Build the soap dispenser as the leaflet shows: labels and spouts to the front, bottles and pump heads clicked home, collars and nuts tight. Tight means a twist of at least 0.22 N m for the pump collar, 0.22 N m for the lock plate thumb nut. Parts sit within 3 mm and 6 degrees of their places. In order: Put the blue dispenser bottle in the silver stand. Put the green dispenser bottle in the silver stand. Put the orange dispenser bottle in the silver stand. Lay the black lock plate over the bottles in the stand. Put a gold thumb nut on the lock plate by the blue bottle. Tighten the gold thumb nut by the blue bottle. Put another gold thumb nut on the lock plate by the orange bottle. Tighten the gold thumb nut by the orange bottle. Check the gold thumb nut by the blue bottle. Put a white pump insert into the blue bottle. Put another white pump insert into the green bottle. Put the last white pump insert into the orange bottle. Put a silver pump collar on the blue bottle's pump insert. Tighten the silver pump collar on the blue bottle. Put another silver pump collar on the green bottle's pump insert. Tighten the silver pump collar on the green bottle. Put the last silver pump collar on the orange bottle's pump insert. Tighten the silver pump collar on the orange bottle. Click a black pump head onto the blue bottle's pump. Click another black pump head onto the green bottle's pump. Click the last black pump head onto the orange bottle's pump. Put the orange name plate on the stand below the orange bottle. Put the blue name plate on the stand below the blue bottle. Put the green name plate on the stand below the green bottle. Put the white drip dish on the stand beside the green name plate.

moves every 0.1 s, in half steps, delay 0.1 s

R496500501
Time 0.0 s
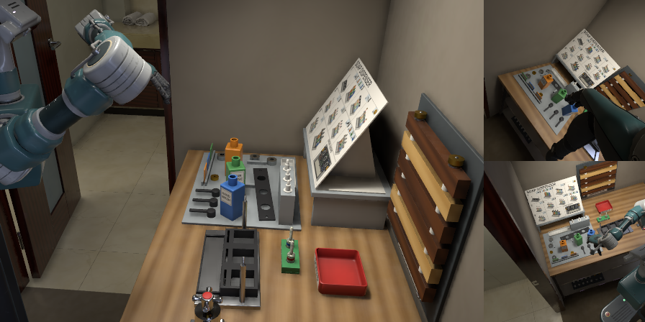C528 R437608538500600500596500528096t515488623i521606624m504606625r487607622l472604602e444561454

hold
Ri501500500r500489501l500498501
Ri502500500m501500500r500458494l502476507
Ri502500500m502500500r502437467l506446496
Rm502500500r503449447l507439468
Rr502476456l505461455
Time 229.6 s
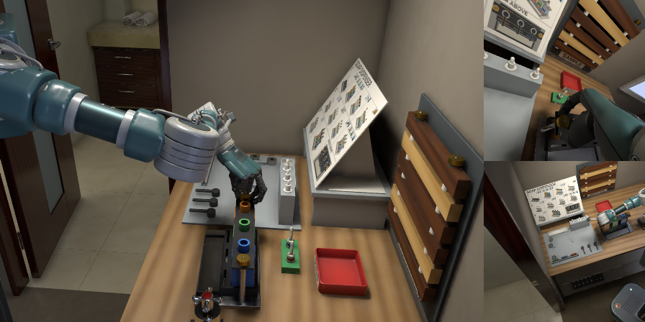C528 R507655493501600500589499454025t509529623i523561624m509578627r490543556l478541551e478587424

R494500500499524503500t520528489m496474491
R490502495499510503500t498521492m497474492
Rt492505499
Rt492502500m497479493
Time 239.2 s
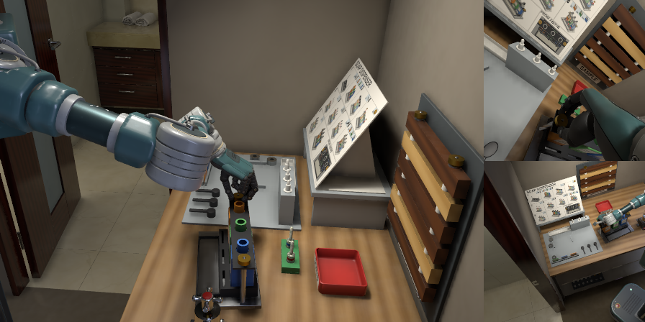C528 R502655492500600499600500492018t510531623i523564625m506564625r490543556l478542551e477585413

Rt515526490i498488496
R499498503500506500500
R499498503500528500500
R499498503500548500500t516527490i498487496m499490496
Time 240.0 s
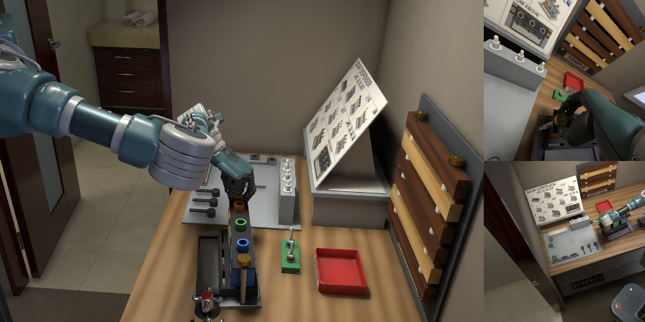C528 R502655492500600499595500467016t510532623i525564625m505562624r490543556l478542551e477588419

R500498504500506500500t515520493i496488496m501496498
R500498504500528500500t515519493i497489496e501504525
R500498504500548500500t515518494m500497499
R500498506500538500500
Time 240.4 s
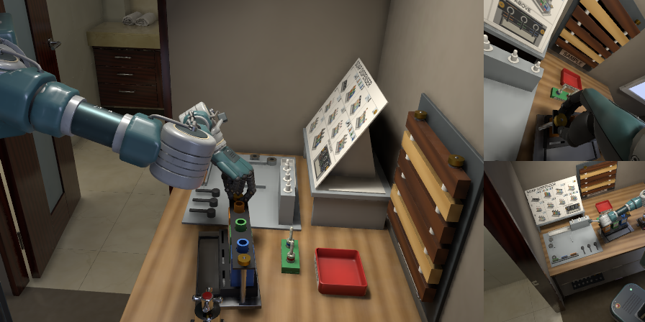C528 R502655492499600499589500455017t510531623i524565625m506561624r490543556l478542551e477589421

Rt516522492i498487496m500497499
Rt517524491i498486495m500497499
hold
R503498507501506497500m500497499
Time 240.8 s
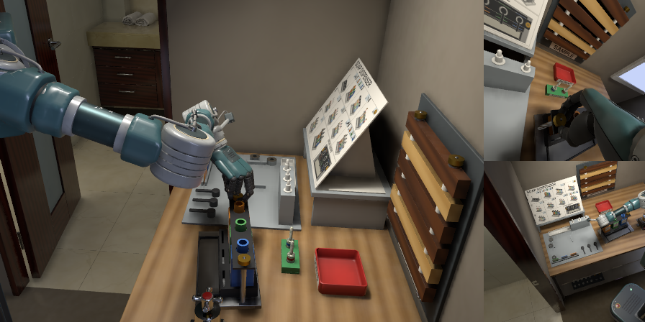C528 R501655492499600499584500445015t510533623i523564625m506560623r490543556l478542551e477590425

R504498509501528497500
R504498509502546499500
R504498509502536499500t517522492m500498500
hold
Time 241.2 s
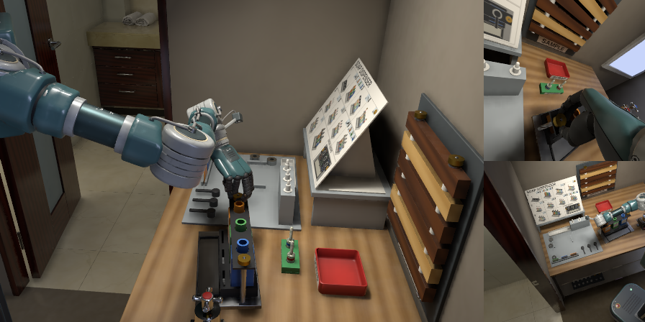C528 R501655492499600499570500429013t507534623i524564625m506560624r490543556l478542551e476592429

Rt510517495i499491498m500495498
Rt510515496i499492498m500496498
Rt510514496i499493498
Rt511508498i499497499m500500499r500499502l500499501
R503496507t510496501i499503500m500506501r500499503l501498505
Rt510489502i500507501m500510502r500498508l501498507
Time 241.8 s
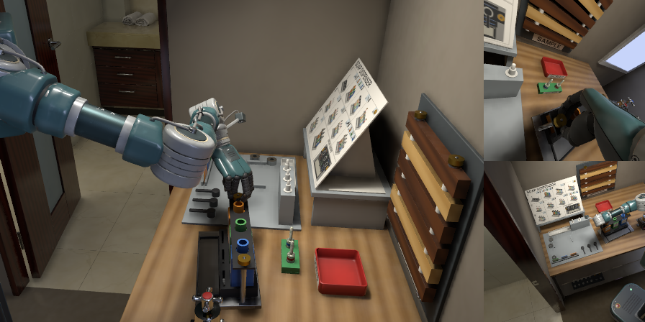C528 R501655492500600499568499427014t505534622i524564625m506561624r490543557l478541551e476593430

Rt511488502i500507501m500510502r500498507l501498506
Rt507491501l500499504
Rt502496500i500502500m500502500r500499503
Rt500499500l500500501
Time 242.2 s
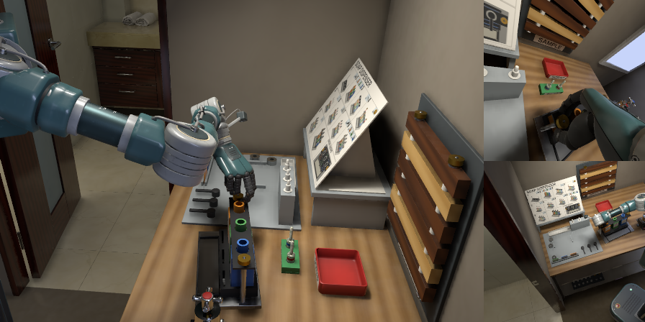C528 R503655493500600499568500427034t516522624i524571626m506571626r490540564l479539558e476593431

Rt499501500
Rt499501500
hold
hold
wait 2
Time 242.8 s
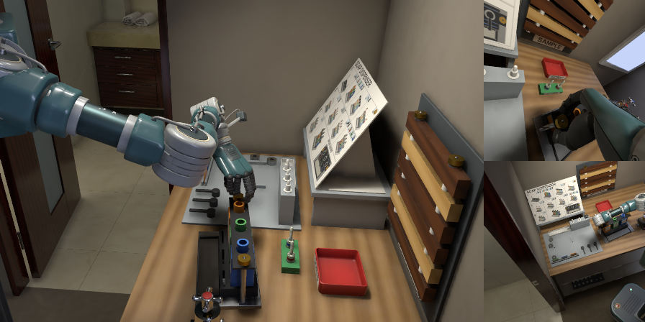C528 R502655493500600499568500427035t515522624i524572626m506572625r490540566l479539559e476593430

R496498501500494500500
R496500501500460500500e506482472
R497500499500422500500
R495498498500404500500e505464423
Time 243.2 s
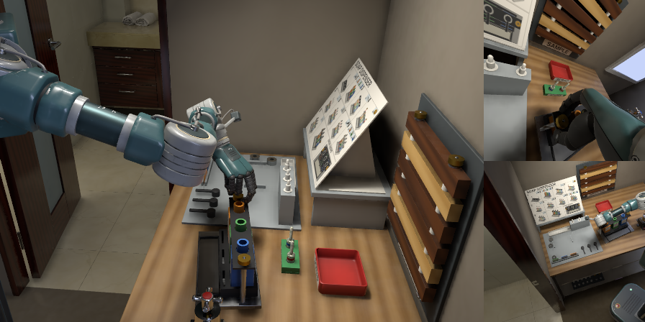C528 R502655493500600499582500442035t515522624i524571626m506572625r490540566l479539559e477591428

R496498500500402500500t500502500i500496500m500497500
R496498501500400500500t500508500i500494500m500495500e495464419
R496498501500406500500t500510500i500494500m500495500
R496498501502442499500t499504500i500494500m500495500
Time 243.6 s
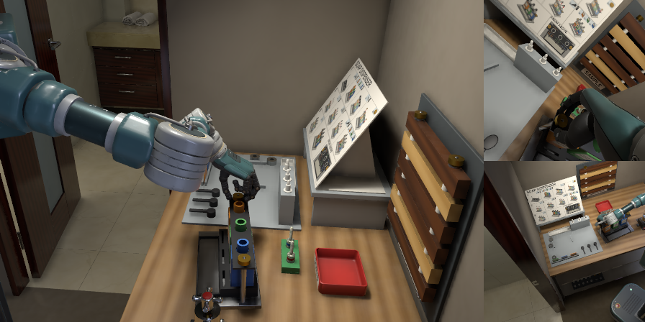C528 R502655492500600498598501520024t516528624i524567626m506567625r490540566l479539559e476582407

Ri500499500m500495500
Rt500509497i499493498m500496498r500500499
R496500501500500500500t502521493i498488496m499492496r500500497l500500498
Rt502522493l501500497
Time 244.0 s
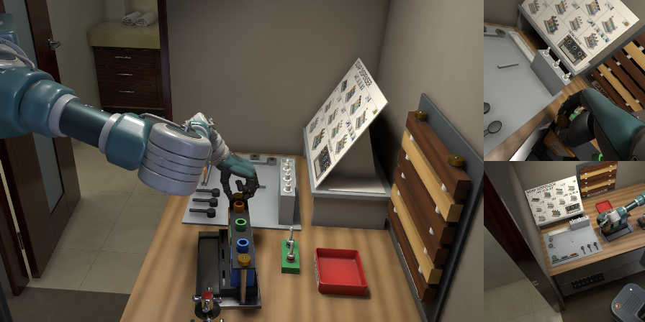C528 R502655493500600499596500528021t515529624i524565626m506564625r490540565l479539559e476582405

R498498501500504500500t502519494r500500497
R498498501500524500500t502519494i498489497m500492497r500500497l501501497
R498498501500546500500r500500497e507512536
R499498503500558500500t503520493i498488496r500500497l500500498
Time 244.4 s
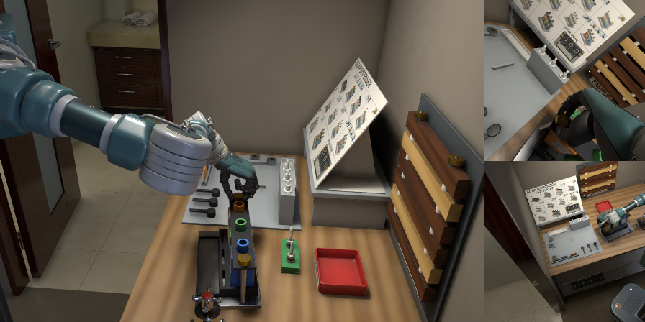C528 R502655493500600499599500517019t513531624i524565626m505564624r490540561l479540555e476583406

R498498501500560500500t506521493m500491497r500500497l500500498
R498498501500560500500t509524491i498487495m500490496l500500498
R498498501500556500500t511526490i497486495m500488495r500501498l500501498e503516548
R498498501497536499500t512527489
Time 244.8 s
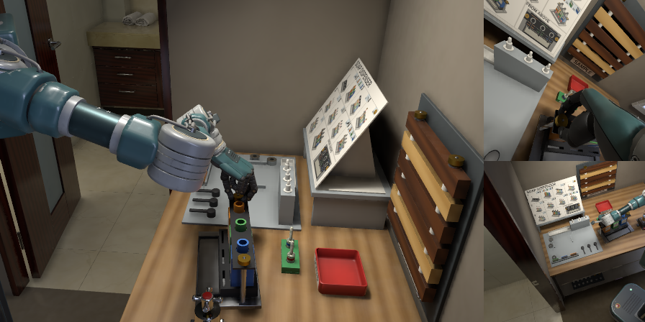C528 R502655493499600500596501474017t508531623i525562625m506564625r491540558l479540553e477587416

Rt514527490l500501499
R496498501500502500500t516527490r499501499l500501499
hold
Rt514520493i498491497m499491496
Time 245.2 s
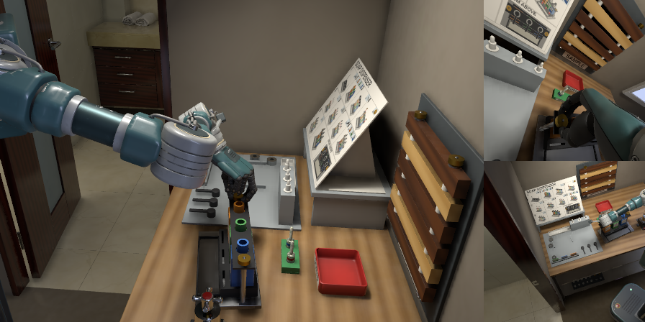C528 R502655493500600500593500464016t507532623i524562625m507564625r490541557l478541551e477588420

Rt505507499i499497499m500497499r501500500
Rt500499500i500501500m500501500r501499501l500499500
R498498501m500501500
Rt500498500i500501500m500501500
Rt501498500i500502500m500502500
Rt502493500i500506500m500506500r500500501l501500501
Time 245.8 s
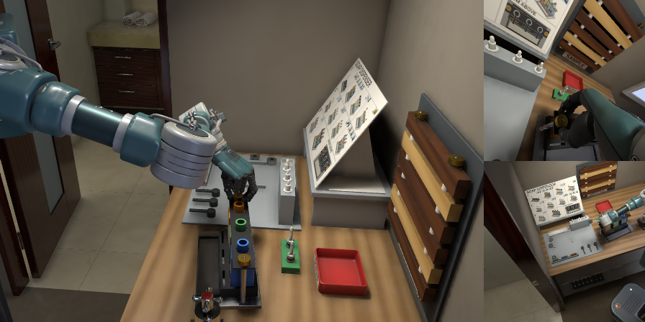C528 R502655493500600500593500464022t506529623i525565625m506566625r491540558l478540551e477588420

Rt506492501i499507500r500499502l500500503
Rt506495501i499505500m500503500r499501505l500499503
Rt505498501r499500504l500499506
Rt503500500r500499503
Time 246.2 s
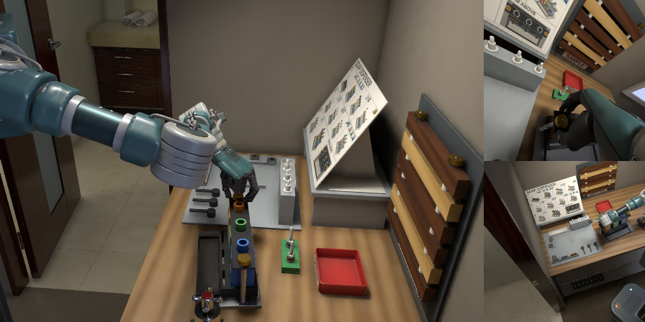C528 R502655493500600500593500464034t512522624i524571625m506571625r490540561l478540554e477588420

Rt502500500r500500502
Rr500500502l501500502
Rt501500500
Rr500500502
hold
R496498501500496500500
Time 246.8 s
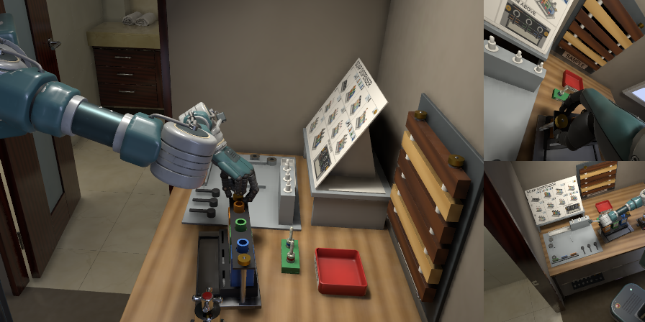C528 R502655493500600500593500464034t515522624i524571625m506571625r490540565l479539559e477588420

R496498501500474500500
R498498501500448500500t500502500i500499500m500498500
R497500499500436500500t500508500i500493500m500492500e497474448
R497498499500440500500t501503500i499500500m500499500
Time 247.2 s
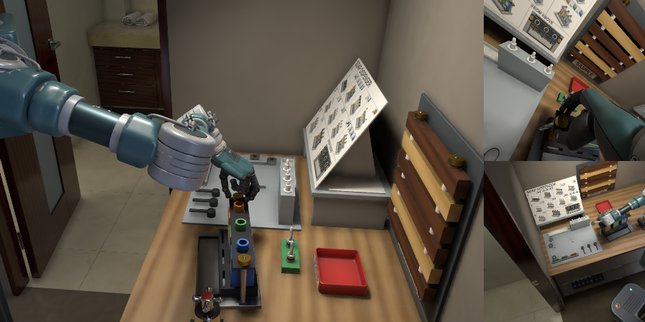C528 R502655493499600499600501495030t515524624i524569625m506569625r490540566l479539559e477585413

R496498500500462500500t501512497i499495499m500496498r500501499l500500499
Rt500502500i500497500m500497500r500500501l500500501
R497500503t500498501i501497501m500497501
Rt500496501i500503501m500501501l500500501
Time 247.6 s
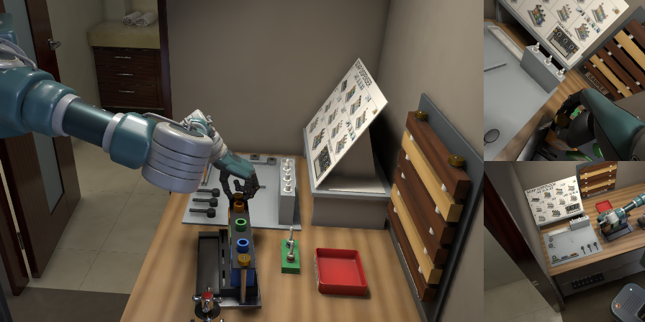C528 R502655492499600499599501512022t515529624i524566625m506565624r490540566l479539560e476583409

Rt501510497i499498499m500498499r500500499l500500499
R496500501500504500500t502521493i499492497m499493496r500500497l500500497
R496498501500524500500t503527490i499486496m499488495l501500497
R498498501499546498500t502520494i499490498m500490497r500500497
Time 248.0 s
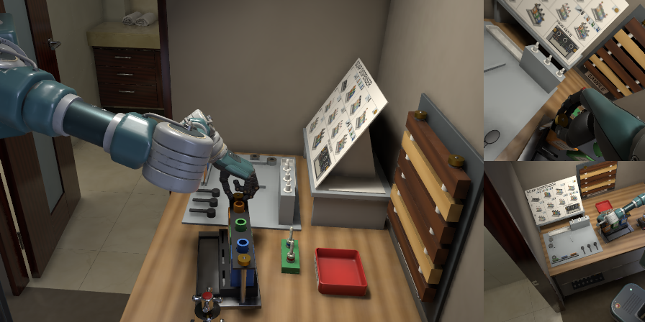C528 R501655493499600499600501504019t515531623i524565625m506564624r490540564l479539558e476584411

R501498502499558498500t503521493i498489497m500490496r500500497l501501497
R501498502500560500500t505524492i498489497m500488496e503518548
R498498501500560500500t509527490i498489496m499487495r500500497l500500498
R497498499499556498500t512527490r500500497l500500498
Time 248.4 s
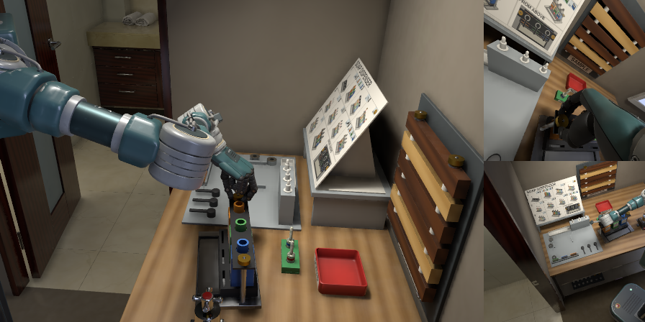C528 R502655493499600500595500467018t508531623i524562625m507565625r491540561l479540555e477587418

R497498499499536498500t514527490m499486494l500500498
Rt516528489i498491497m499485493r500501498l500500498
hold
Rt516528489r499501498l500501498
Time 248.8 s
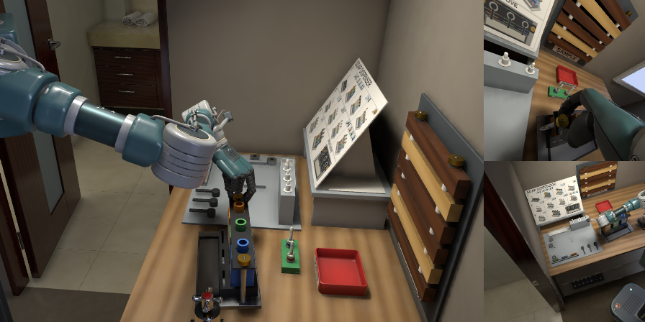C528 R502655493500600500586500448018t511531623i524562624m507565625r491540558l479540553e477590424

R497498499500506500500
R497498499500528500500e500504523
R497498499498548501500t509527489i497491497m499484493r500502499l500501499
R497498499498538501500
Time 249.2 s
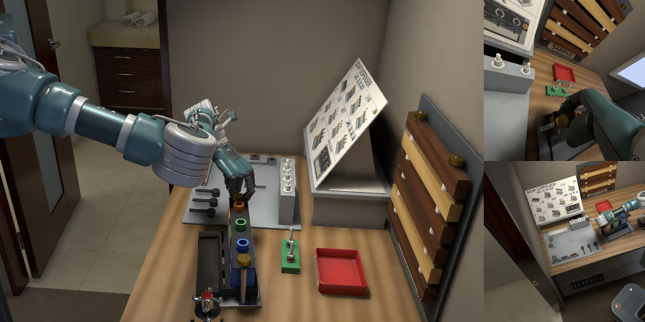C528 R502655493500600500575500434018t513531623i525562624m506565625r490541556l478541551e477592428

hold
Rt512527489
hold
Rt510521493i498493498m499488495
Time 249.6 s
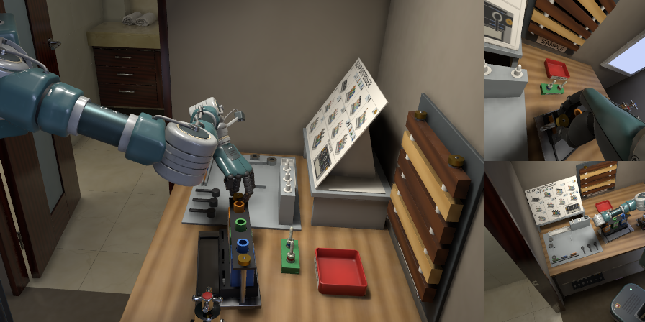C528 R502655493500600499571500430018t512531623i525562625m506566625r490542556l478542551e476592430

Rt504507498i499498499m500496498
Rt500499500i500501500m500501500
Rt500499500
R497498497t500499500i500501500m500502500
Rt500499500i500502500m500503500
Rt500495500i500506500m500506500r500499502l500499501
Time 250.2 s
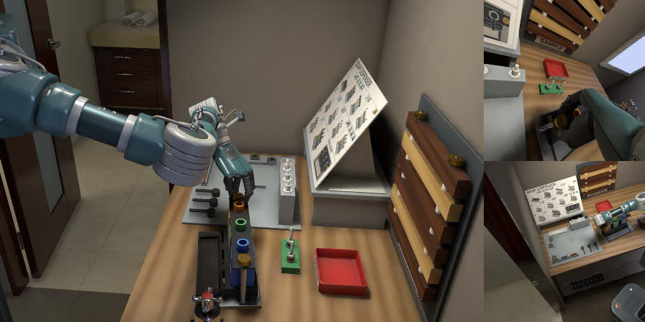C528 R502655492500600499570500429024t512527624i525564625m506567625r490542556l478542551e476592429

Rt502493500i499507500r500497503
Rt503494500m500503500r500498506l500499504
Rt502497500r500499504l500499503
Rt501500500r500500503l501499506
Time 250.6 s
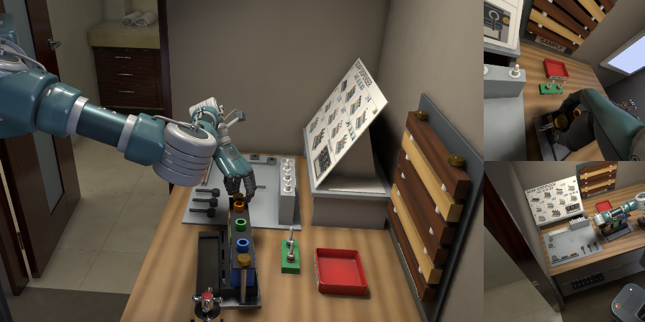C528 R502655493500600499570500429036t514521624i524571625m506572625r490540561l478540554e476592430

Ri500501501r500500502
Rr500500502l501499504
Rr500500502l500500502
Rr500500502
Rr500500502l500500501
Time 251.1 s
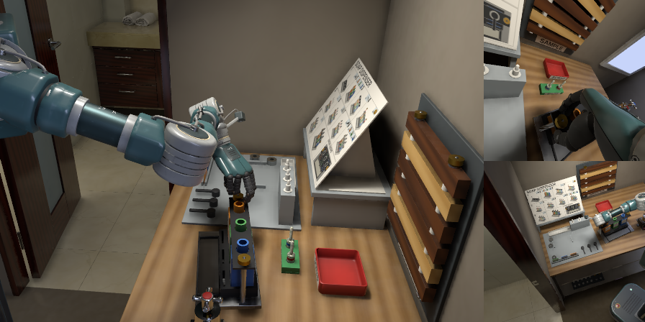C528 R502655493500600499570500429036t514521624i524572626m506572625r490540565l478539559e476592430

R498496501t501502501i500496500m500498501r500500502
R498480501t501507501i500494500m500492501
R497462499t501510500i500494499m500490500e511468494
R496450491500496500500t500505500i499493500m500494500e517446489
R498448477500490500500t500505500m500496500e517436472
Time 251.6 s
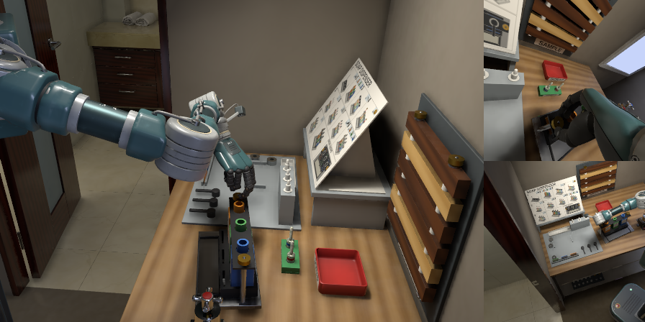C528 R502648492500600499571500430020t515529624i524566625m506564626r490540566l479539560e478586428

R500460449500478500500t500505498i499497499m500497498r500500499l500500499e509446433
R502472420500468500500t500501500i500498500m500498500r500501500l501500500e496458399
R503482396500460500500t500501500e479464367
R504486385500454500500m500501501r500500501
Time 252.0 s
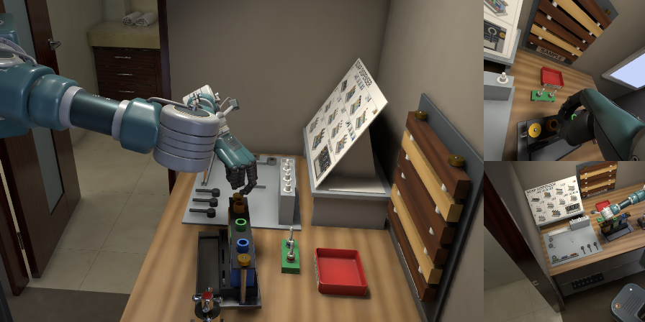C528 R503641476500600499585500447015t515532624i523562626m506562625r490541566l479539559e478576408

R503494383500452500500
R504498385500454500500
R504504385500454500500
R502508388500454500500
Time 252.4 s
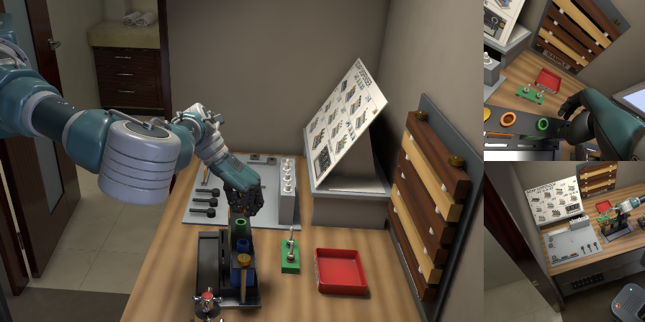C528 R505641450500600500598500480015t515532624i523562626m506562626r490540566l479539560e462570377

R501516401500460500500
R502522420500468500500
R502530450500480500500
R500534477500490500500
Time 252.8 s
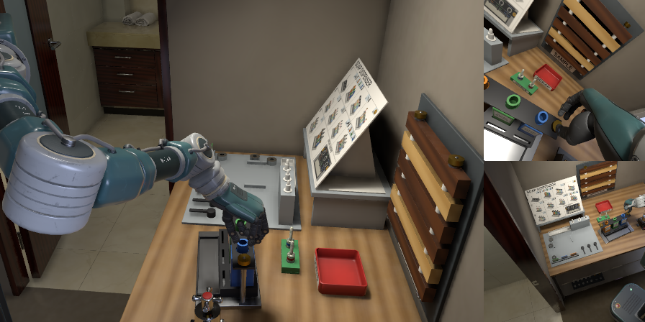C528 R505645433499600500600501503015t515532624i523562626m506562626r490540566l479539560e448567363

R499522492
R497506499500498500500
hold
hold
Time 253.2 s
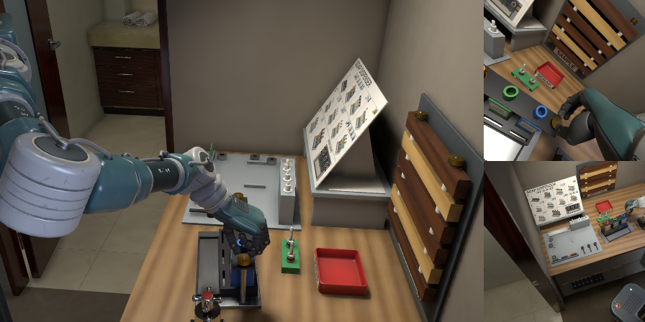C528 R505649432499600500600501506015t515532624i523562626m506562626r490540566l479539560e446567361

Rt500497500i500503500m500502500
Rt500496500i500504500m500504500
Rt500496500
hold
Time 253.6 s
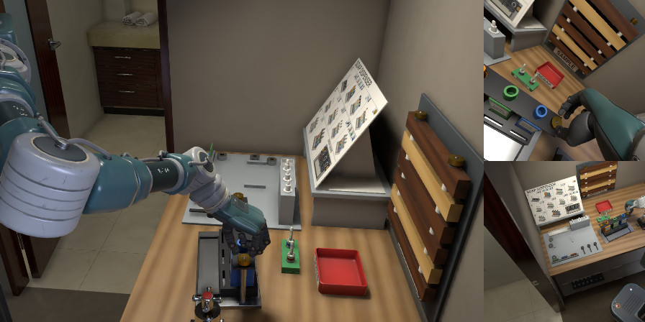C528 R505649432499600500600501506020t515529624i523565626m506565626r490540566l479539560e446567361

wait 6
R498496501
R496486501
R496476501
R496472501
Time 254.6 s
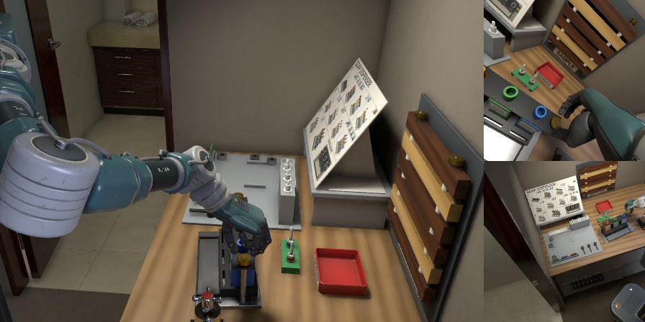C528 R505647432499600500600501506023t515528624i524566626m506566626r490540566l479539560e445567361

R496474501
R498482501
hold
hold
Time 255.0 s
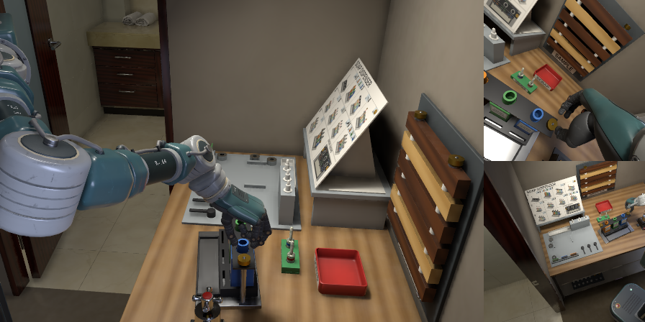C528 R505643432499600500600501506023t515528624i524566626m506566626r490540566l479539560e444566360

R496500501
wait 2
R497512503t500495500i500505500m500505500
R497524503499500498500t500491500i500509500m500508500
R497526503
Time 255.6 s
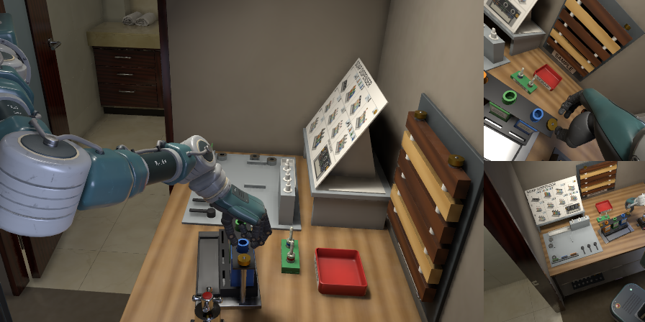C528 R505644432499600500600501506025t515527624i524566626m506567626r490540566l479539560e444566360

R496522501
R496514501
hold
hold
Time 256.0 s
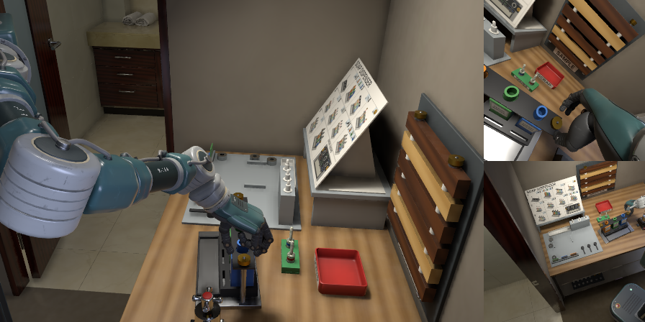C528 R505649432500600500600500506040t515519624i524574626m506574626r490540566l479539560e446567362

hold
hold
R498510501500502500500
R497522499t500503500i500496499m500496499
R498528501t500509500i500490500m500491500
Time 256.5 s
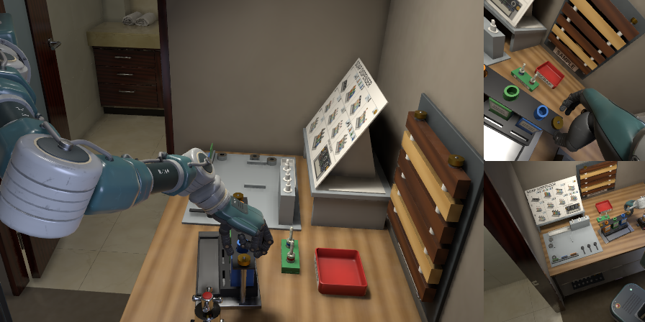C528 R505652432499600500600501505039t515520624i524574626m506573625r490540566l479539560e446568362

R498524501t500512500i500488500m500489500
R496514501t500503500i500499500m500499500r500500499
Rt501510498i499496499m500495498r500500498l500500498
Rt502517494i499493497m499492496r500500497
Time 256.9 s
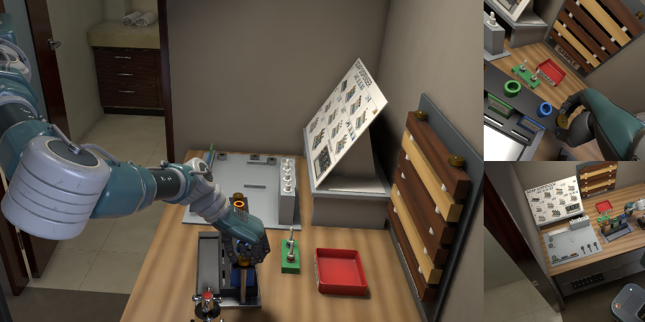C528 R505655432499600500600501505024t515528624i523566625m506566625r490540566l479539559e447569363

Rt502522493i499489497m499489496r500500497l500500497
R498498501r500500497
Ri499490497r500500497l501500497
Rr500500497
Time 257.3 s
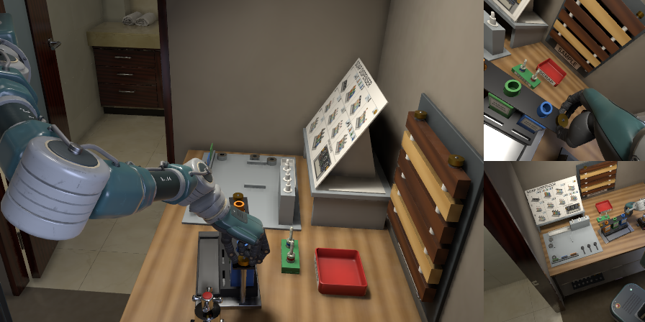C528 R505655432499600500600501505019t515530624i524564625m506564624r491540562l479539556e447569363

Rr500500497l500501498
Rr500500497l500500498
hold
R498498501500504500500t503524492i498488497m500489496r499501498l500501498
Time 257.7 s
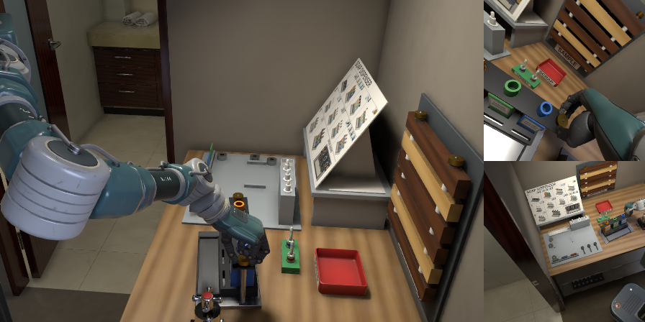C528 R505655432499600500600501505019t515530624i524564625m506564624r491540559l479540553e447569363

R499498503500524500500t504526490i498487496m500488495
R497498503500544500500t504528489i498486495m500487495
R497498503500554500500r500501499l500501499e531510527
R499498503500552500500t507528489m499486494
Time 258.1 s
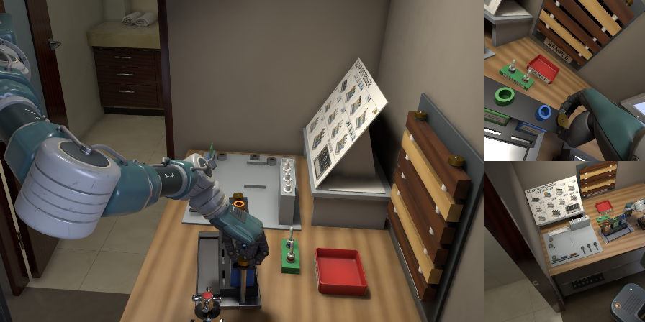C528 R505655432499600500598501479019t512530624i525562625m507565625r490541557l479541552e452571367

R498498501500534500500
Rt508528489i497490497m499484493r500501499
hold
hold
